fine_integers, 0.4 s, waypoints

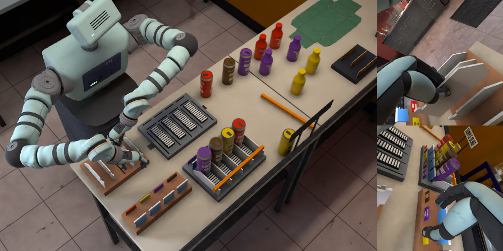R 551 -179 183, 0 1 -100, 52 85 0, 46, tips 13 10 104, 20 68 105, 5 69 105. L 419 -148 148, 1 0 -100, 0 100 0, 0, tips 13 -34 104, 18 -46 105, 4 -46 104. Base. Camera 1225 -535 1511, -42 38 -82, 68 74 0
55137,-17948,18250,-8489,-30207,-67,4641,1253,974,10447,1968,6834,10512,536,6916,10491,41894,-14831,14754,2,31310,-57,0,1327,-3430,10383,1798,-4595,10515,376,-4559,10361,0,0,0

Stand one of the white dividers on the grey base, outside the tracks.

55157,-17862,18244,-8484,-30207,-51,4751,1212,942,10448,1971,6814,10511,532,6967,10494,43352,-747,16392,-17,31155,-39,0,1366,-4911,9736,1722,-3802,10211,423,-3963,10090,1,-7,-2
